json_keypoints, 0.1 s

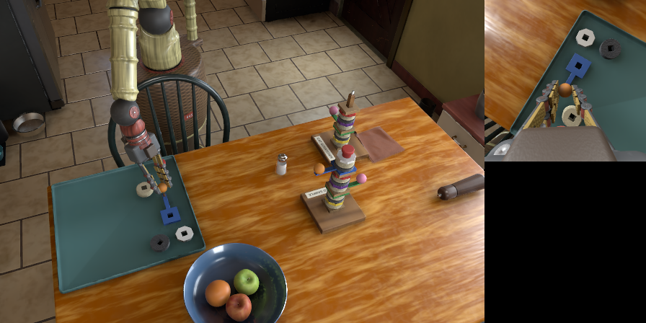R 540 -328 79, 33 9 -94, 25 -97 0, 29. Base. Camera 1381 -678 1130, -53 43 -73, 63 78 1
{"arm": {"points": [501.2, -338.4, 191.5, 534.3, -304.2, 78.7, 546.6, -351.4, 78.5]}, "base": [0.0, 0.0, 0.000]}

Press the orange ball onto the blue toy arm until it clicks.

{"arm": {"points": [498.7, -332.3, 191.6, 535.3, -311.1, 78.9, 540.4, -330.5, 78.7]}}
